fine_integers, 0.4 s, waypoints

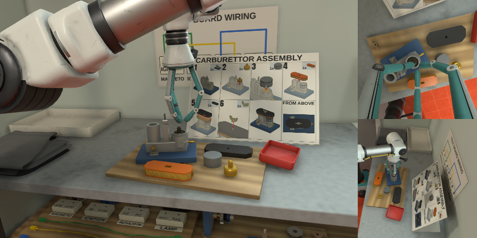R 422 -382 126, -1 -1 -100, -79 -62 1, 13, tips 0 -15 198, 10 6 197, -10 6 197. Base. Camera -323 -539 370, 93 21 -31, 20 -98 -6
42188,-38242,12616,28145,-13673,-30,1261,0,-1458,19775,1002,567,19710,-1032,618,19686,0,0,0

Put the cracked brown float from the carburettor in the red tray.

42813,-37012,12561,28264,-13731,-4,2367,0,-1803,19939,1598,961,19983,-1600,911,19948,5,6,0
